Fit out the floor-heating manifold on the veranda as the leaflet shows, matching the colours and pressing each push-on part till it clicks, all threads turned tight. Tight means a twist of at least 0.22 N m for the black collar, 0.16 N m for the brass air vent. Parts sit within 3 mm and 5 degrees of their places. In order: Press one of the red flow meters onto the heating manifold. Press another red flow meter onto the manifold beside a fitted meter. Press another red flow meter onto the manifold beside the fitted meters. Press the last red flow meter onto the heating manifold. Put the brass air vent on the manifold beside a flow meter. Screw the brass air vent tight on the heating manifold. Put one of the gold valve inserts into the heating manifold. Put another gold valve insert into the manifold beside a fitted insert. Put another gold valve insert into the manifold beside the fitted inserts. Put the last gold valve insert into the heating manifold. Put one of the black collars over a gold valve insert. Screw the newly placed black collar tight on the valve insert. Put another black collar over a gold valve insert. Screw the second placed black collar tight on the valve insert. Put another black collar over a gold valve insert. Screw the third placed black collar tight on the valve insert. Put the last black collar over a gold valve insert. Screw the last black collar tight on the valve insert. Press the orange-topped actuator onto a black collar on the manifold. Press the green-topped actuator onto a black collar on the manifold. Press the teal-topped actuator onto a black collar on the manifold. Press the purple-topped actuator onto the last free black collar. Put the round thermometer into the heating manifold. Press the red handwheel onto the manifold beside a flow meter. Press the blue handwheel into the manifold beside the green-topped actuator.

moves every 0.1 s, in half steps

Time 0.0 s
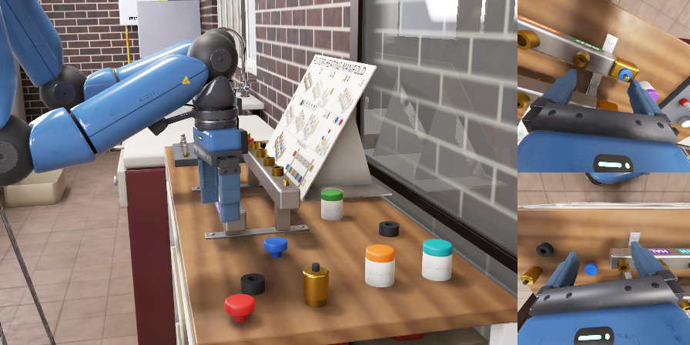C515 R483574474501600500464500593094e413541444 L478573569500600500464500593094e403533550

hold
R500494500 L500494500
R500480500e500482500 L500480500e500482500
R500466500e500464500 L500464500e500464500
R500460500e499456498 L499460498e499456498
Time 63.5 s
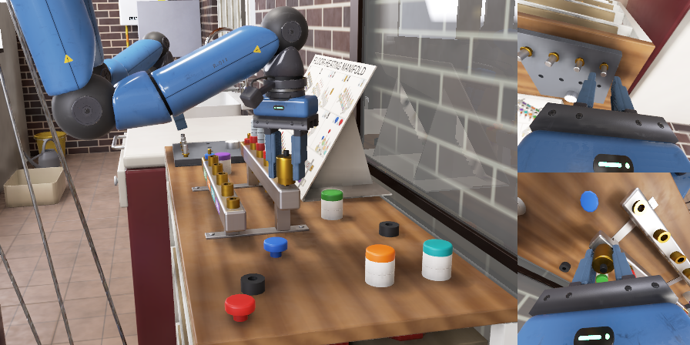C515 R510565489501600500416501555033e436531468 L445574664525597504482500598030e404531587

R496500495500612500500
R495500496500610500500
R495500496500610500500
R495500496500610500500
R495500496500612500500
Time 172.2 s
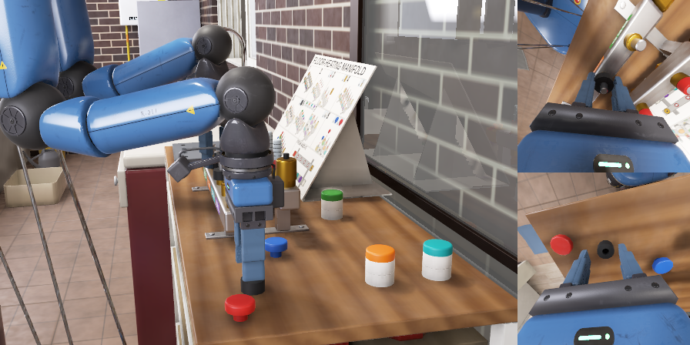C515 R495583438500600500483500598052e419533462 L478571539500600501589500546033e405532566

L500500500500610500500
L500500500500610500500
L499500498500610500500
L499500498500610500500
L499500498500610500500
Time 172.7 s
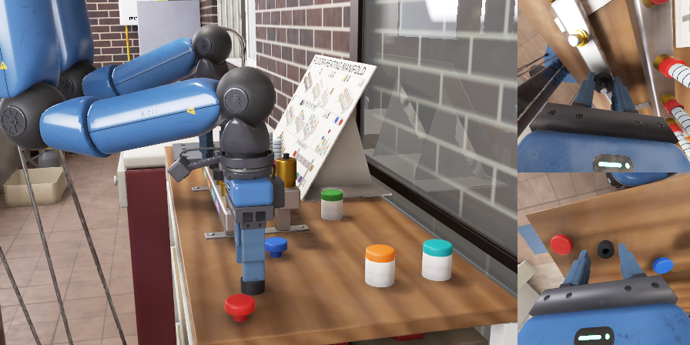C515 R495583438500600500483500598052e419533462 L478571539500600500585500447033e405532566

L499500498500610500500
L499500498500610500500
L499500498500610500500
L499500498500604500511
L499500498500568500500
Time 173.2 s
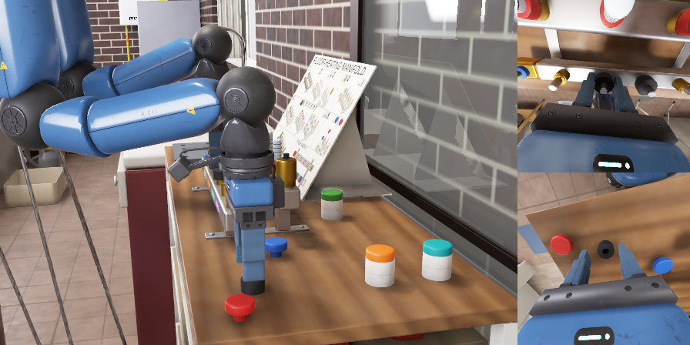C515 R495583438500600500483500598052e419533462 L478571539500600500498500400033e405532566

L500500500500520500500
L500500500500460500500
L500498500500414500500
L500498500500394500500
L500500500500390500500
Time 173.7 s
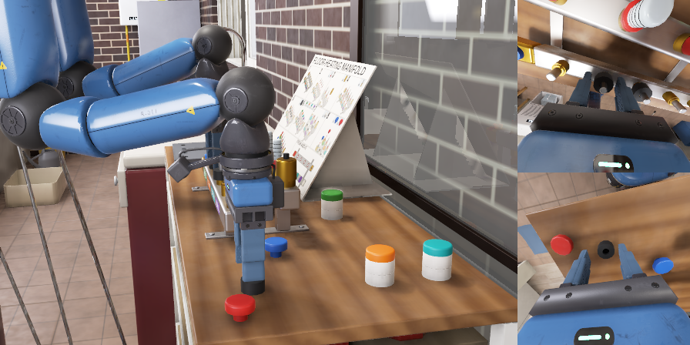C515 R495583438500600500483500598052e419533462 L478571539500600500540500408044e405532566

L498500501500390500500
L498500501500390500500
L500500500500390500500
L500500500500390500500
L500498500500390500500
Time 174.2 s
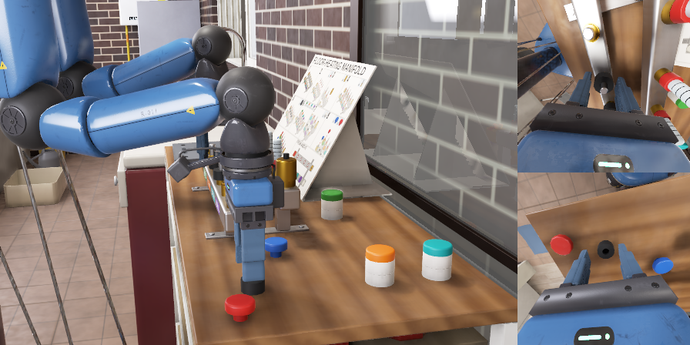C515 R495583438500600500483500598052e419533462 L478571539500600500598500478044e405532566

L500500500500390500500
L500500500498390501500
L500500500498390501500
L500498500500390500500
L500500500500390500500
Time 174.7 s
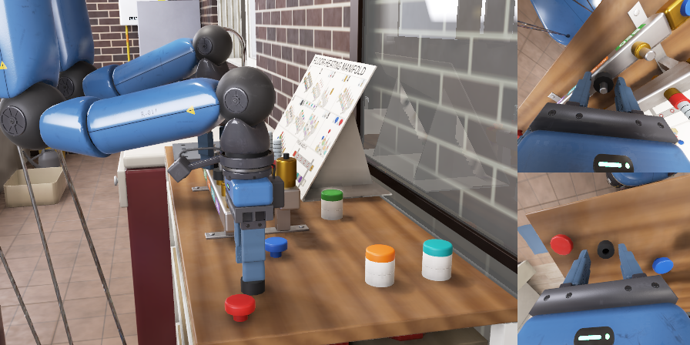C515 R495583438500600500483500598052e419533462 L478571539500600500560500580044e405532566

L499500498500390500500
L497500500500390500500
L500498500500390500500
L500500500500390500500
L500500500500390500500
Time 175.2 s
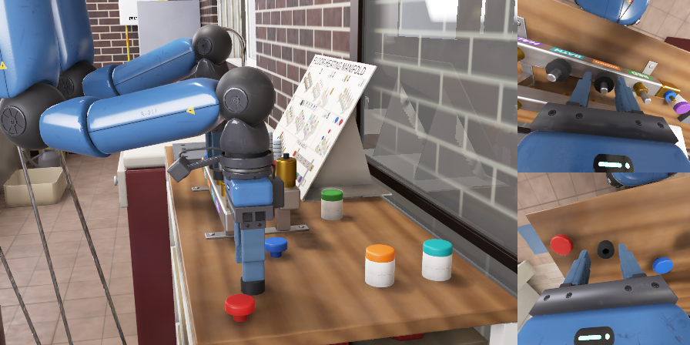C515 R495583438500600500483500598052e419533462 L478571539500600500461500592044e405532566

L500500500498390501500
L500498500498390501500
L500500500500390500500
L500500500500390500500
L498500501500390500500
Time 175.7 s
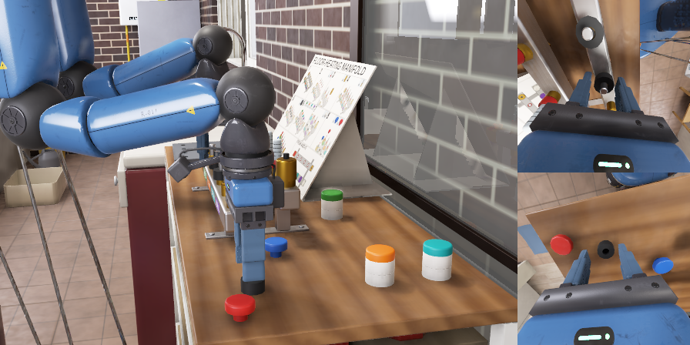C515 R495583438500600500483500598052e419533462 L478571539500600500401500513044e405532566

L498498501500390500500
L500500500500390500500
L500500500500390500500
L500500500500396500460
L500498500500434500460
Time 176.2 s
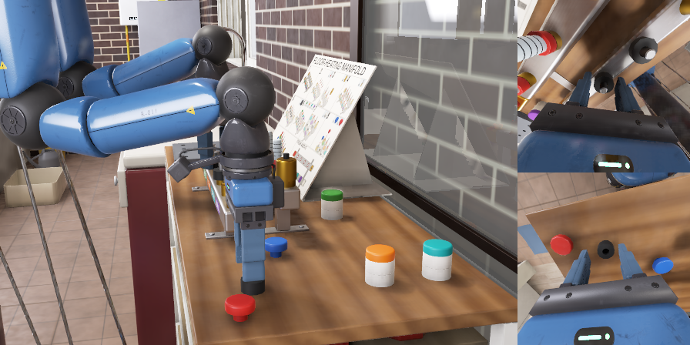C515 R495583438500600500483500598052e419533462 L478571539500600500430500428044e405532566

L500498500500476500460
hold
L500500500500500500460
hold
hold
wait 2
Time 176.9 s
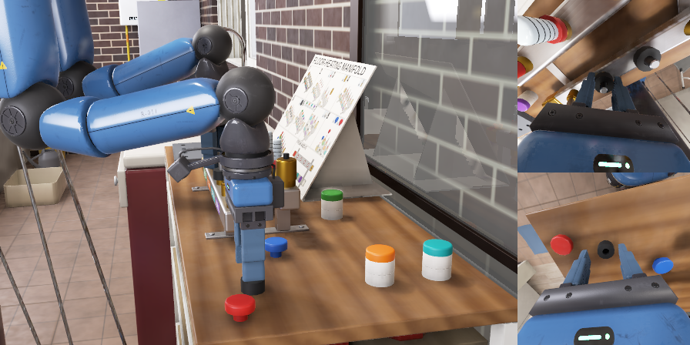C515 R495583438500600500483500598052e419533462 L478571539500600500446500416033e405532566

L500500500500546500500
L500500500500592500500
L500500500500608500500
L500500500500610500500
L500500500500610500500
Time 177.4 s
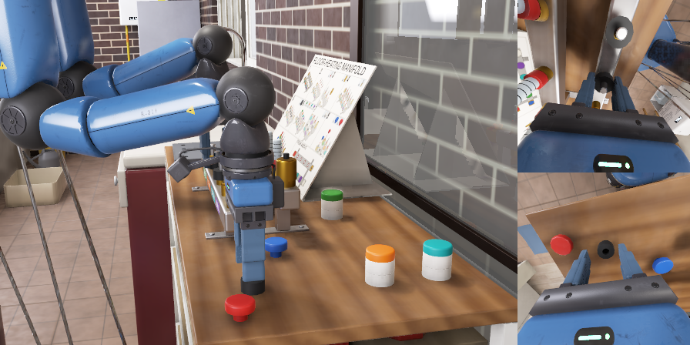C515 R495583438500600500483500598052e419533462 L478571539500600500401500486033e405532566

L500500500500610500500
L500500500500610500500
L500500500500610500500
L500500500500610500500
L500500500500610500500
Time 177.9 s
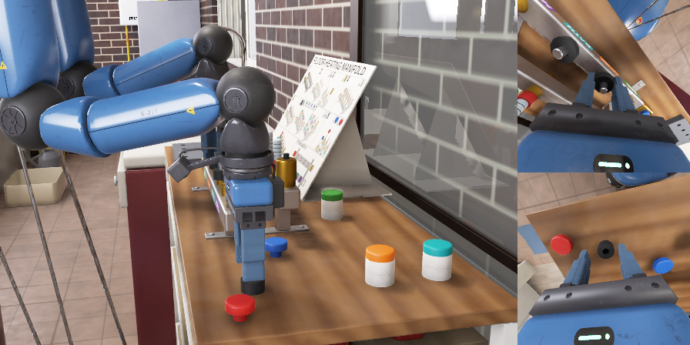C515 R495583438500600500483500598052e419533462 L478571539500600500438500578033e405532566

L500500500500610500500
L500500500500610500500
L500500500499610498500
L500500500500610500500
L500500500500610500500
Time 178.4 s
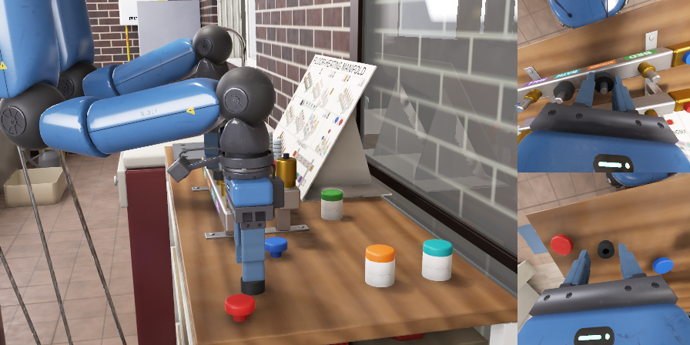C515 R495583438500600500483500598052e419533462 L478571539500600501536500593033e405532566

L500500500500610500500
L500500500500610500500
L500500500500610500500
L500500500500610500500
L500500500500610500500
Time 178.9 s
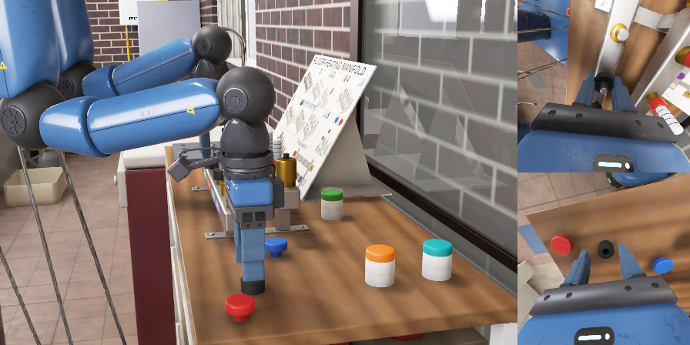C515 R495583438500600500483500598052e419533462 L478571539500600500599500516033e405532566

L500500500500610500500
L500500500500610500500
L500500500500610500500
L500500500500610500500
L500500500500610500500
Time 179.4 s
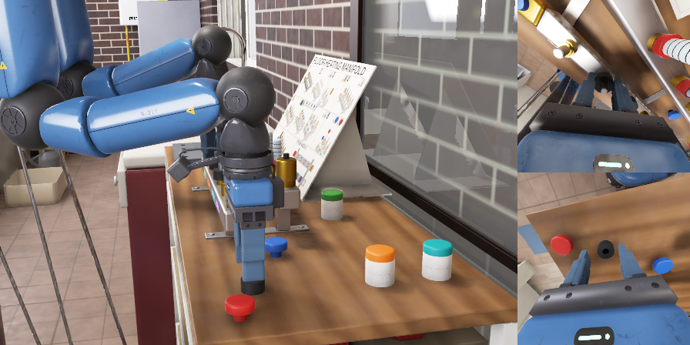C515 R495583438500600500483500598052e419533462 L478572539500600500564500423033e405532566

L500500500500610500500
L500500500500610500500
L500500500500604500511
L500500500500566500500
L500500500500520500500
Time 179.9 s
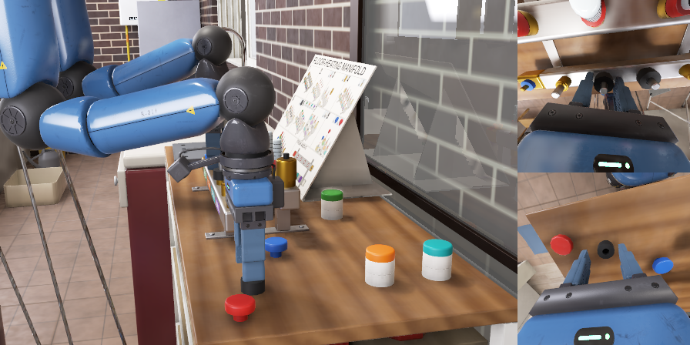C515 R495583438500600500483500598052e419533462 L478572539500600500488500401044e405532566

L500500500500462500500
L500500500500414500500
L500500500500396500500
L500500500500392500500
L500500500500392500500
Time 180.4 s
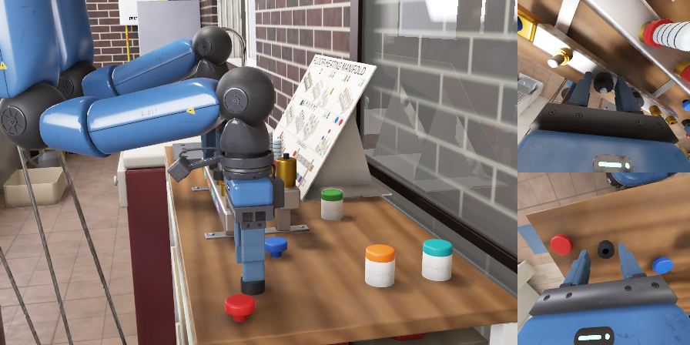C515 R495583438500600500483500598052e419533462 L478572539500600500565500424044e405532566

L500500500500392500500
L500500500500392500500
L500498500500392500500
L500498500500392500500
L500500500498392501500
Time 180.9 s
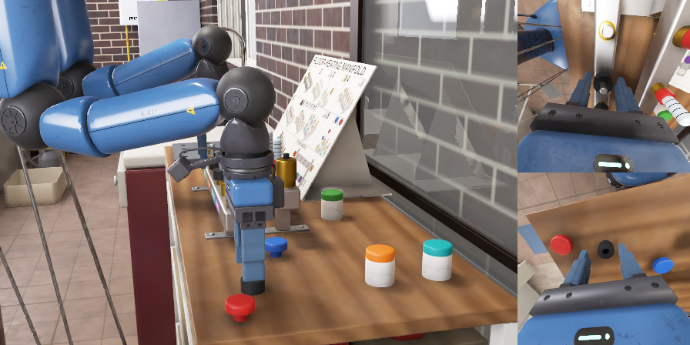C515 R495583438500600500483500598052e419533462 L478572539500600500599500516044e405532566

L497500500498392501500
L498500501500392500500
L500500500500392500500
L500500500500392500500
L500498500500392500500
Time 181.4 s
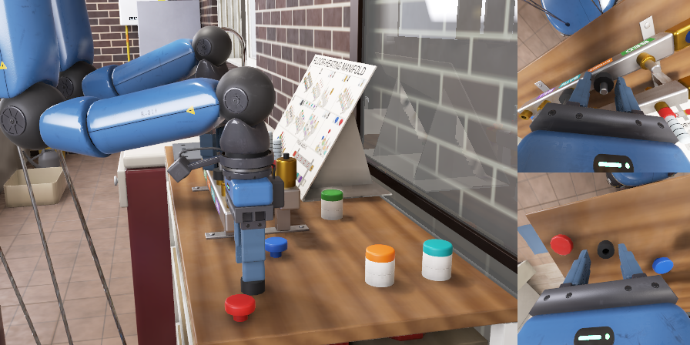C515 R495583438500600500483500598052e419533462 L478572539500600500538500593044e405532566

L500498500500392500500
L500500500500390500500
L500500500498390501500
L500500500498392501500
L500500500500392500500
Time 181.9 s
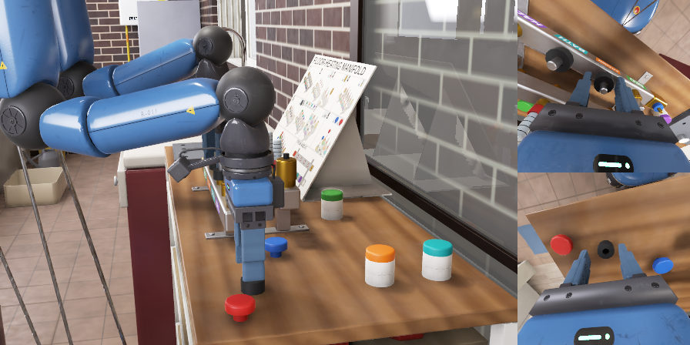C515 R495583438500600500483500598052e419533462 L478572539500600500440500580044e405532566

L499500498500392500500
L499498498500392500500
L500498500500392500500
L500500500500392500500
L500500500500392500500
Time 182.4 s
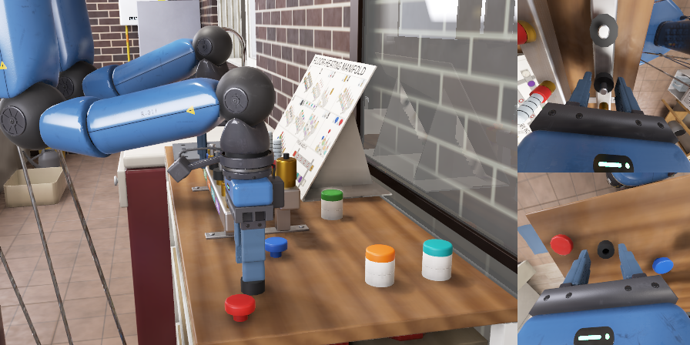C515 R495583438500600500483500598052e419533462 L478572539500600500400500490044e405532566

L498500501500392500500
L498500501500392500500
L500500500500398500460
L500498500500436500460
L500498500500476500460
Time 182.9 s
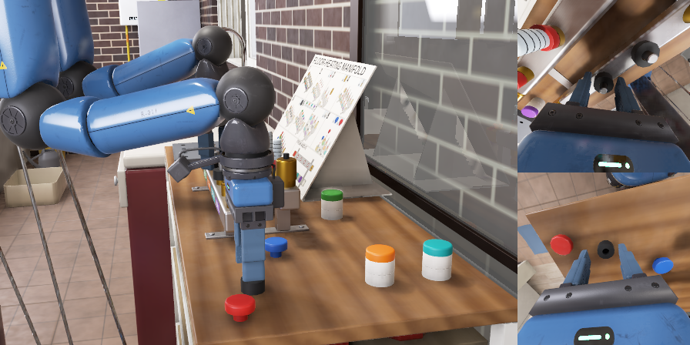C515 R495583438500600500483500598052e419533462 L478572539500600500437500422041e405532566

L500500500
L500500500500500500466
hold
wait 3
L500500500500544500500
L500500500500588500500
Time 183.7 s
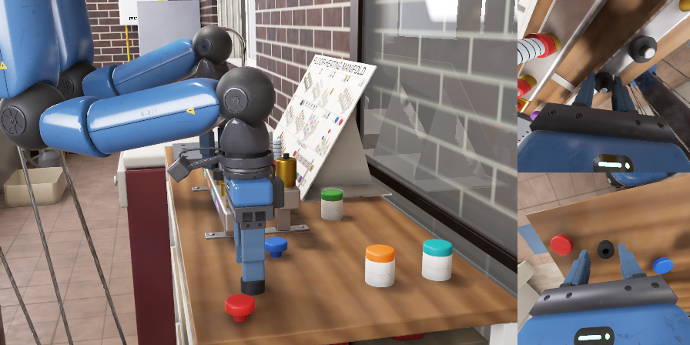C515 R495583438500600500483500598052e419533462 L478572539500600500422500438033e405532566

L500500500500604500500
L500500500500604500500
L500500500500604500500
L500500500500604500500
L500500500500604500500
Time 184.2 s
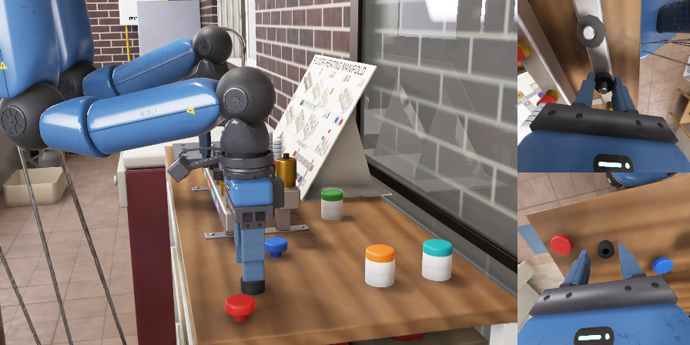C515 R495583438500600500483500598052e419533462 L478572539500600500405500530033e405532566

L500500500500604500500
L500500500500604500500
L500500500500604500500
L500500500500604500500
L500500500500606500500
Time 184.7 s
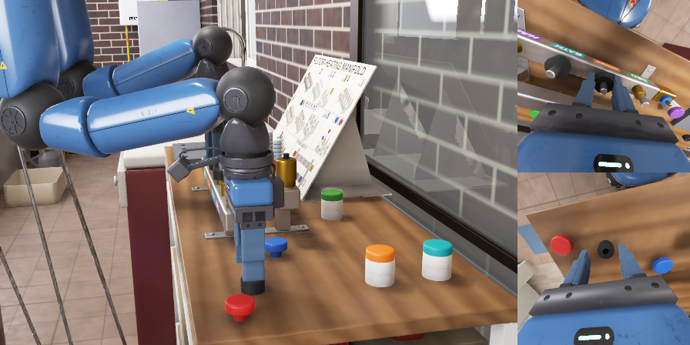C515 R495583438500600500483500598052e419533462 L478572539500600500473500596033e405532566

L500500500500604500500
L500500500500604500500
L500500500500604500500
L500500500500604500500
L500500500500604500500
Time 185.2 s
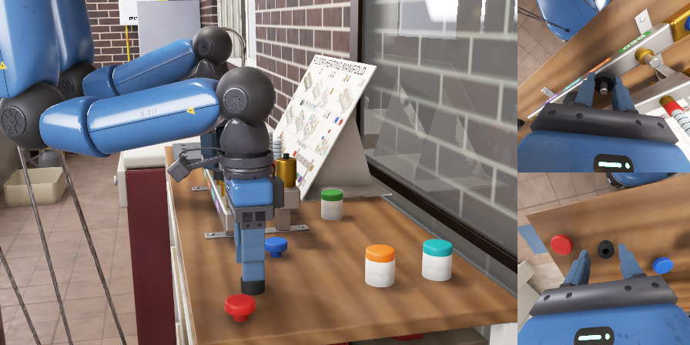C515 R495583438500600500483500598052e419533462 L478572539500600500565500576033e405532566

L500500500500602500500
L500500500500584500500
L500500500500562500500
L500500500500546500500
L500500500500532500500
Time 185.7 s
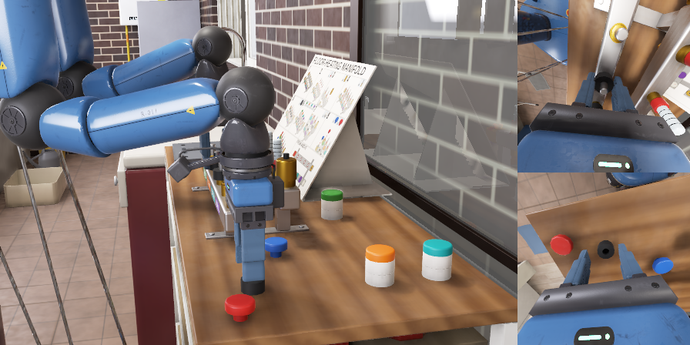C515 R495583438500600500483500598052e419533462 L478572539500600500598500521033e405532566

L500500500500516500500
hold
hold
L500500500500520500500
L500500500500536500500
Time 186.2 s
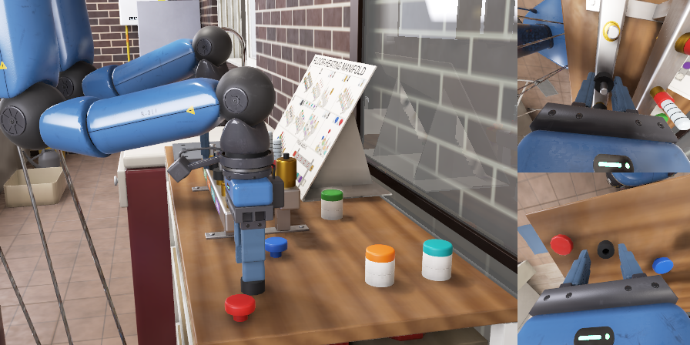C515 R495583438500600500483500598052e419533462 L478572539500600500600500508033e405532566

L500500500500526500500
hold
hold
R502506503 L500500500500502500515
R505512506
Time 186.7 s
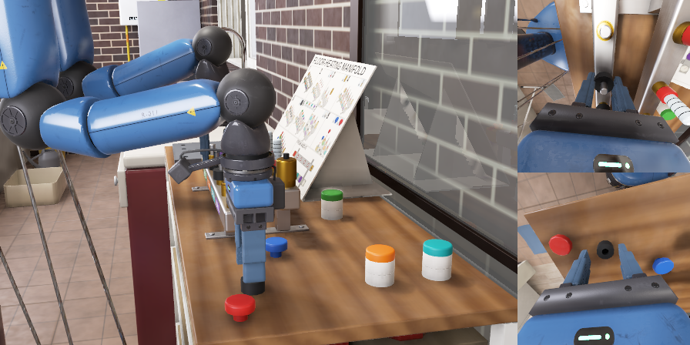C515 R495584439500600500483500598052e419533462 L478572539500600500600500501033e405532566

R504514505
R501514502
R500516500
R500518500500500500460
R500516500500500500460
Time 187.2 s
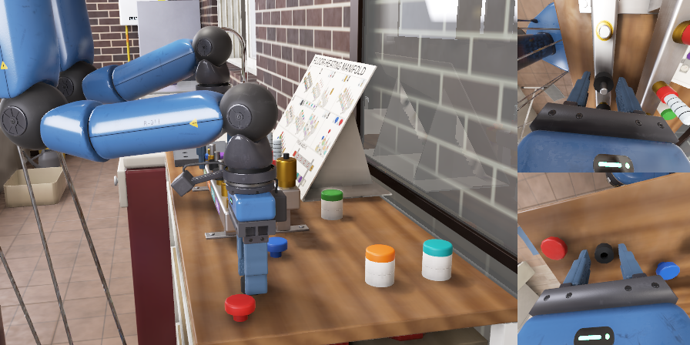C515 R496589439500600500483500598052e419533462 L478572539500600500600500501048e405532566

R500512500499500498460
hold
hold
R500500500500498500463
hold
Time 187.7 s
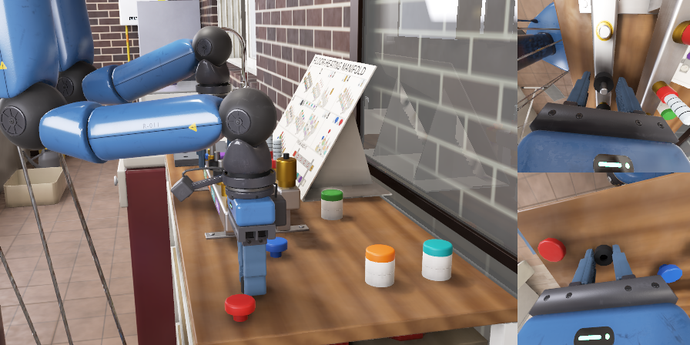C515 R496590439500600500482500598033e419533463 L478572539500600500600500500048e405532566

hold
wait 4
L500484500497498500500
L500468503493496501500
L499464508484490499500
L499470518479482499500
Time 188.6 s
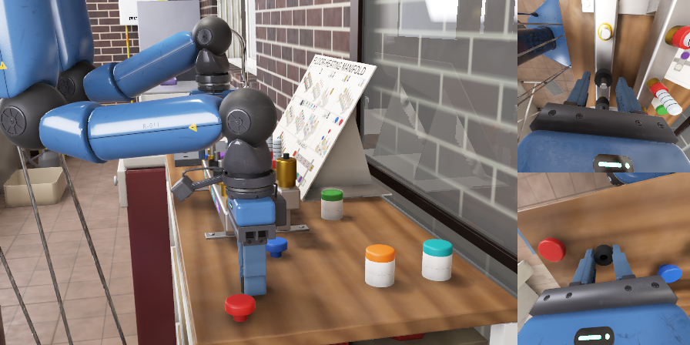C515 R496590439500600500482500598033e419533463 L478567540501600494600500504048e405532567

L501474530478474497500
L501476537480470498500
L503478546486468498500
R498496501 L508478552490466497500
R498484504 L511482560493464498500
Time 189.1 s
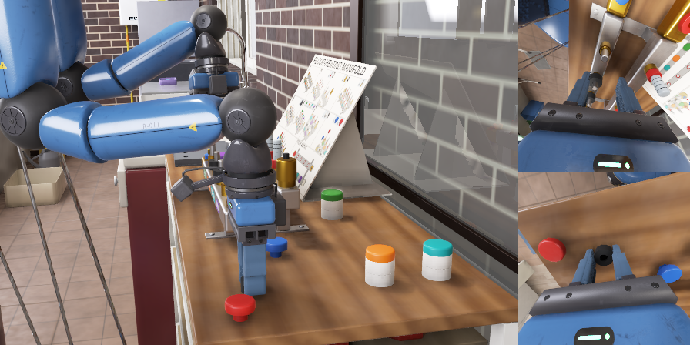C515 R495590439500600500482500598033e419533463 L479560551507597479595500533048e400533569

R499468511 L513486569496464498504
R493460531502496499500 L516494579500464500500
R489456551502492496500 L517500588504464502500
R487456571502488496500 L518506592505464504500
R485456582502486496500 L518508595506464505500
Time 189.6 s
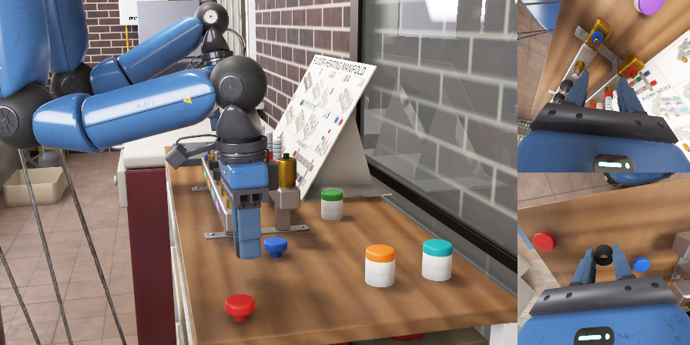C515 R494579450503600500476500597033e414533464 L483559573514597482578501563052e403533570

R483456586504486495500 L518514598508466507500
R483456586504486495500 L518518598508466507500
R483458586504486495500 L518520598508466507500
R483460589504486495500 L516522596509464508500
R483460589504486495500 L516524596507464509500
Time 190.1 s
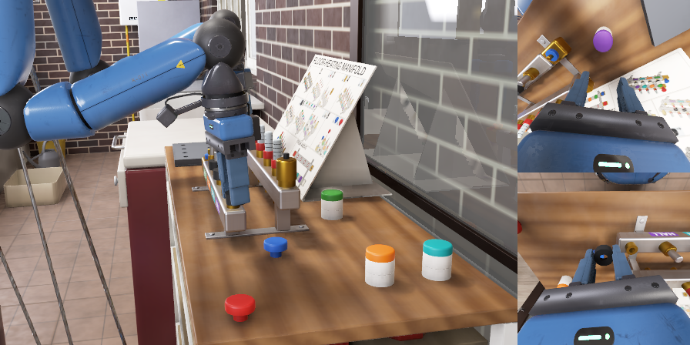C515 R490568471507600502465500594033e409532462 L487563597512599491556501583052e411531575

R485460588505486494500 L516524596506466508500
R485462588505486494500 L515524597505466506500
R485468585502486496500 L515524597505464506500
R488482573500488500500 L515522595502464506500
R491496557500490503500 L516522592502464506500
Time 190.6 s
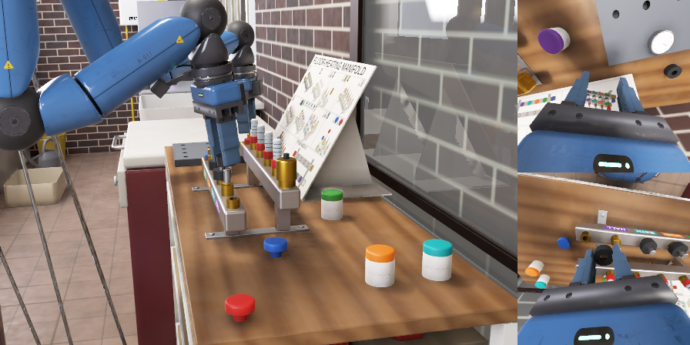C515 R485559496512599505452501588033e412533461 L492570626506600498522501598052e423528585

R495508536499494506500 L515524595504464505500
R499514518499498506500 L514522593502464503500
R499512506 L514522590500464503500
R498510501 L514522590500464503500
L515522587502466503500
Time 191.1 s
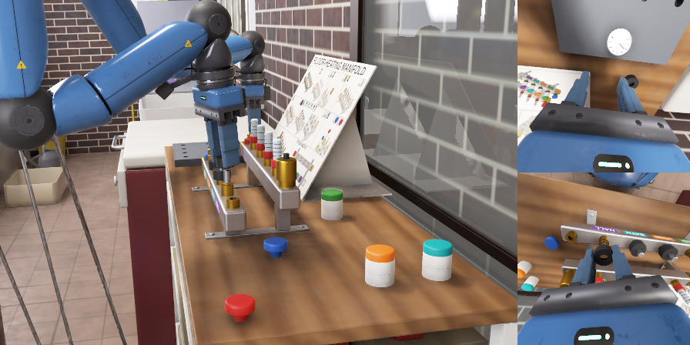C515 R484562502508600505450500587033e415533462 L496577652502600499487501599052e434519600

L515524582502468503500
L513526566501472502500
L510526545500480500500
L507516522500490500500
hold
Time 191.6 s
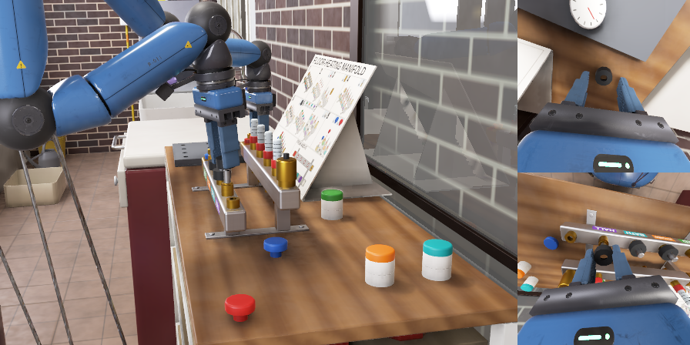C515 R484562502508600505450500587033e415533462 L499584667500600500466500594052e443507613

L499498498
hold
hold
R500500500498500504500
R501504502495500506500
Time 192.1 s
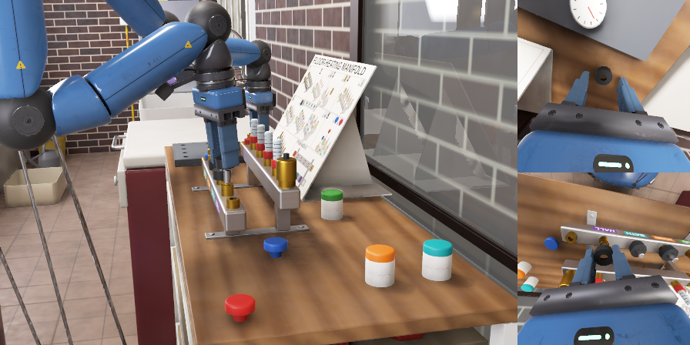C515 R484562502507600505450500587033e416533462 L499583667500600500466500594052e443507613

R501510502495500506500
R500514500496500505500
R499520498498500507500
R499524498496500508500
R500524500
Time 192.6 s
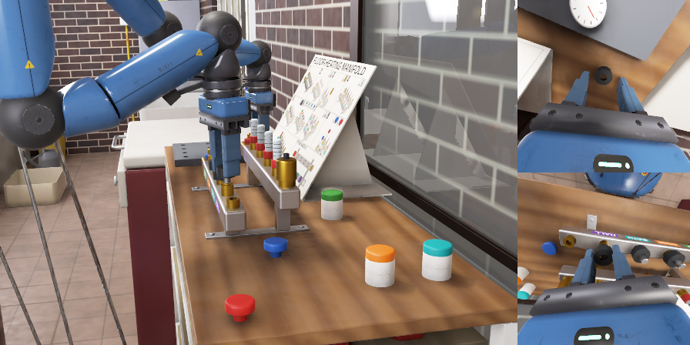C515 R484566502501600501450500587033e418533464 L499583667500600500466500594052e443507613

R500522500
R500518500
R500514500
hold
R499502498
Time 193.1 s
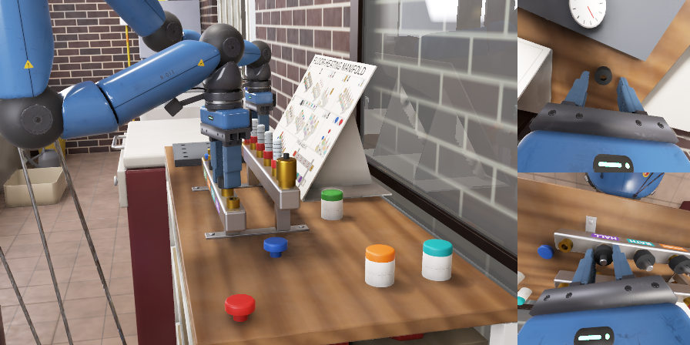C515 R484571502500600500450500587033e418533463 L499584667500600500466500594052e443507613

hold
hold
R499502498500546500500
R499502498500592500500
R499502498500608500500
R500502497500610500500
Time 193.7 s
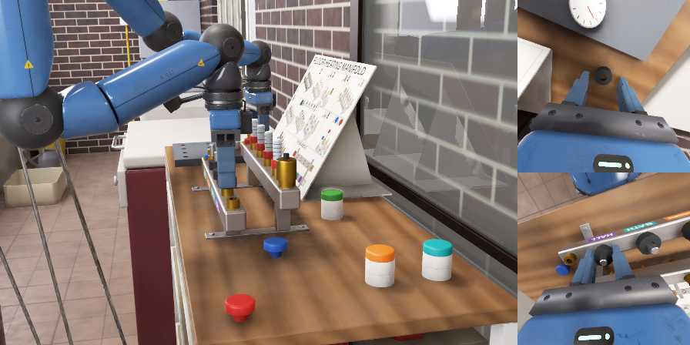C515 R484571502500600500501500600033e418533463 L499584667500600500466500594052e443507613

R500502497500610500500
R500502497500612500500
R500502497500612500500
R499502496500610500500
R499502496500610500500
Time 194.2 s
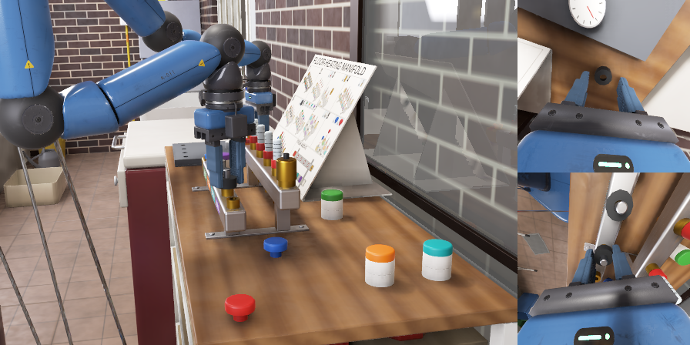C515 R484571502500600500587500550033e418533463 L499584667500600500466500594052e443507613

R499502496500612500500
R499502496500612500500
R499502496500610500500
R498502497500610500500
R498502497500604500511
